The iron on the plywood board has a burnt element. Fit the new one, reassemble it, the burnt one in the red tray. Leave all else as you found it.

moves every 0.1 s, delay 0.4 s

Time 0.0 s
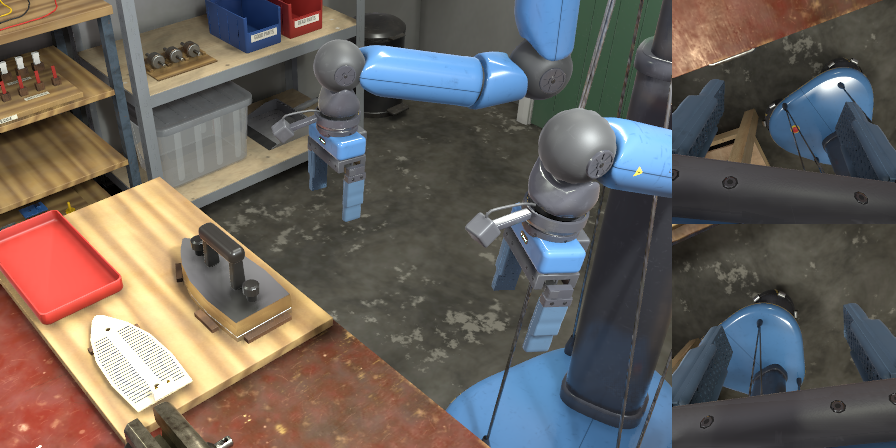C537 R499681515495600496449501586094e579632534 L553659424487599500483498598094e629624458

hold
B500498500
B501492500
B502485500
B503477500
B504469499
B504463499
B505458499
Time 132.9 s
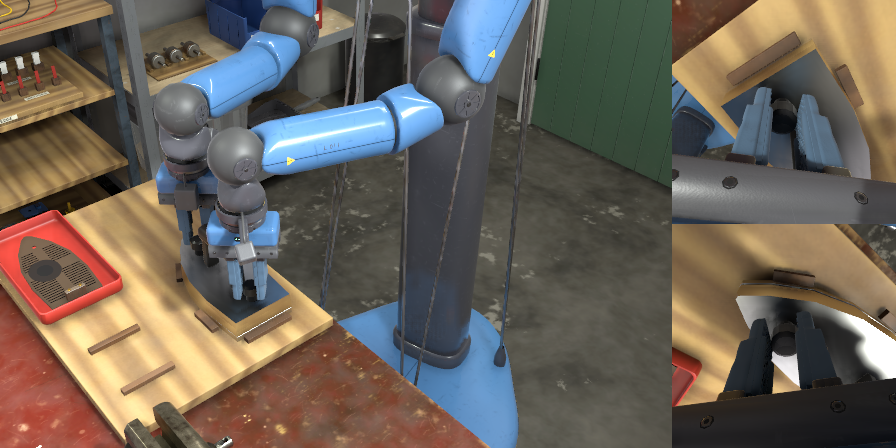C537 R445690504500600500600500497023e481632575 L467690472500600500400500503023e540626504

R500500500499496500490 L500500501500496500500
R501500501499520500500 L498500500500520500500
R502500502500537500500 L497500499500538500500
R503500502500546500500 L496500499500547500490
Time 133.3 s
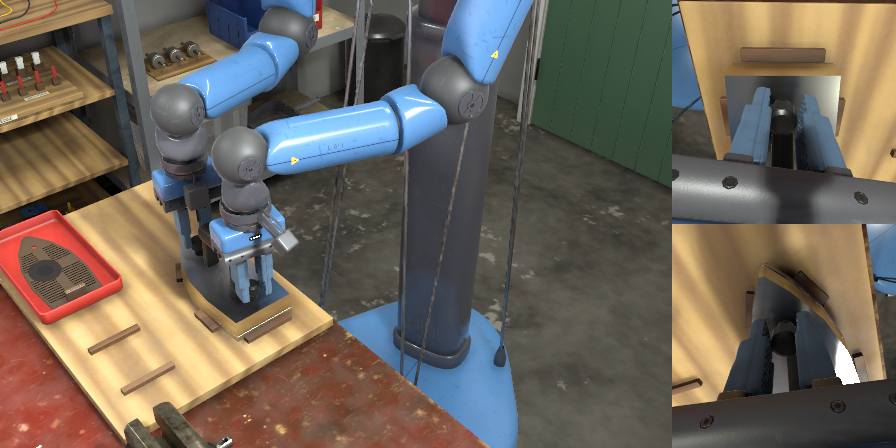C537 R444690503500600500583500556023e480632574 L469690472500600500417500444023e542626505

R504500501500546500500 L496500500500546500500
R502500501500530500500 L498500500500529500500
R500500500 L500500501500511500500
hold
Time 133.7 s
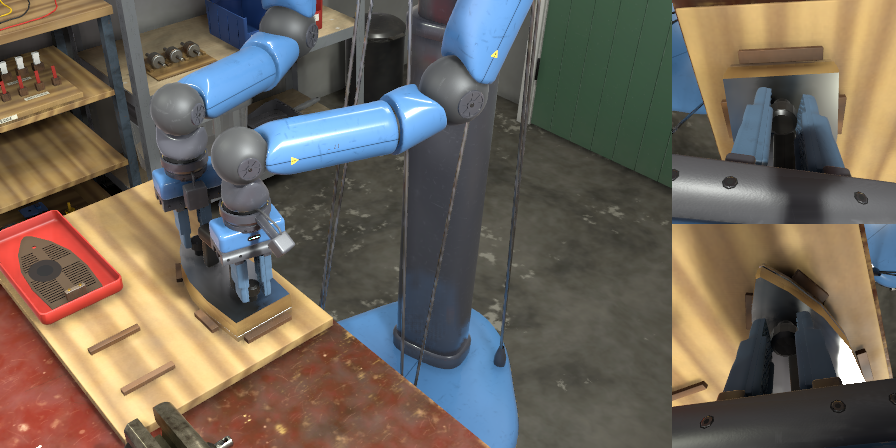C537 R444690504500600500593500536023e480632575 L469690472500600500407500464023e541626505

R499500500500502500500
R499500500500502500512 L501500501500502500512
hold
hold
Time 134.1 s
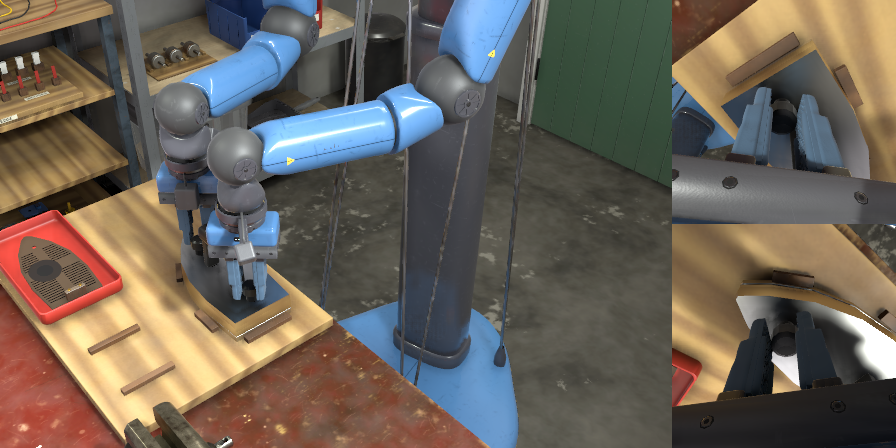C537 R445690504500600500600500494023e481632576 L467690471500600500400500506023e540626504

hold
hold
hold
R500498500 L500498499
R499490502 L502490498
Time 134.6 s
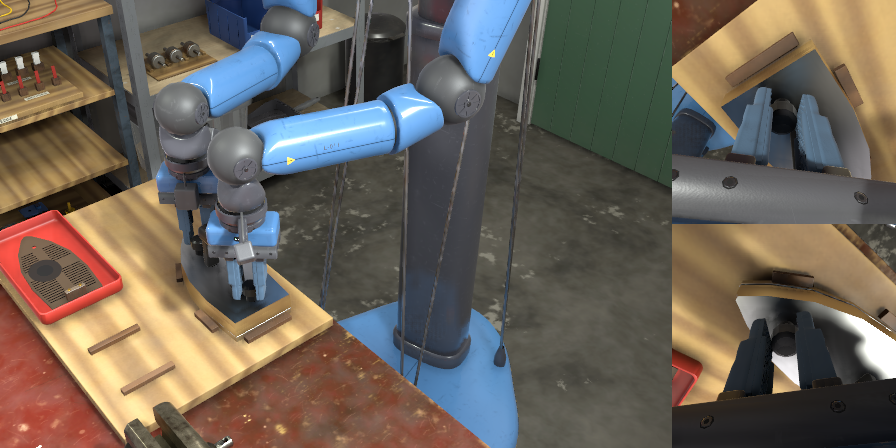C537 R445690504500600500600500494024e481632576 L467690471500600499400500507028e540626504

R497481505 L504481496
R495474508498500502503 L507474493498500501503
R493470510495500504507 L510470490495500503507
R492477510491500506500 L511477490491500506500
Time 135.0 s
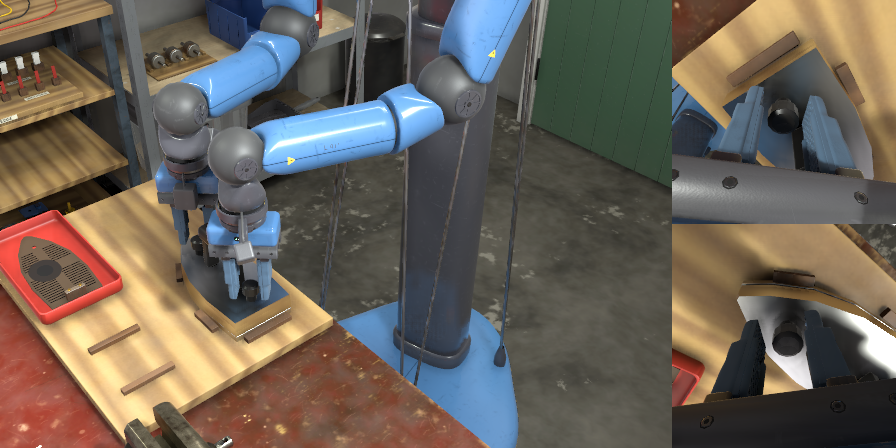C537 R445690504500600500600500493035e481632575 L468690472500600500400500508035e541626504

R493487510488500508513 L512487492488500508513
R493491509486500510500 L512491492486500509500
R494491509486500510505 L511491492486500509505
R494492509486500509500 L511492492486500509500
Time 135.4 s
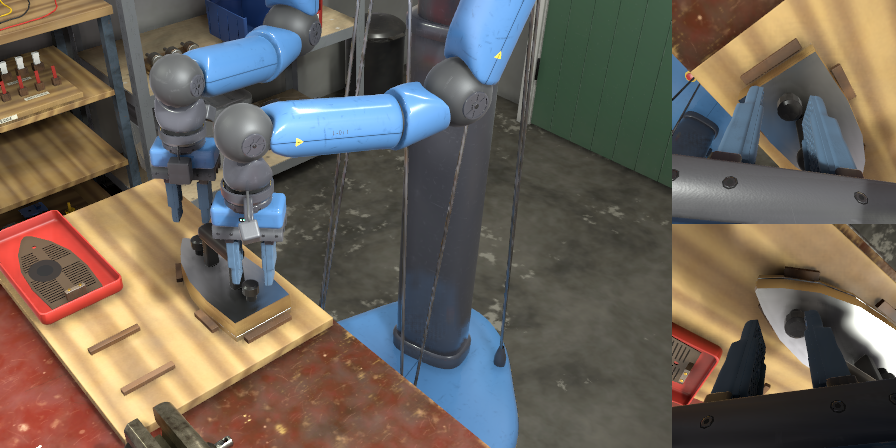C537 R442679507497600496600503492035e482632579 L470679468497600496400498508035e544627505

R493492508486500509505 L511492492486500509505
R494492508487500509500 L511492492486500509500
R495492508488500508500 L510492493488500508500
R496493506490500507500 L508494494490500507500
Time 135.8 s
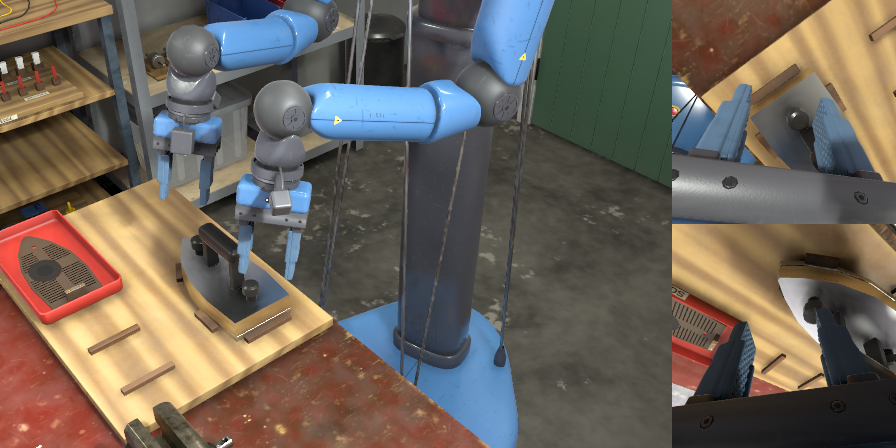C537 R439674511484596476599514491052e491631592 L475674465484596477401486509053e556631511

R497495504493500505500 L506496496493500505500
R498498502496500503500 L503498498496500502500
R499500501499500501503 L500499499499500501503
hold
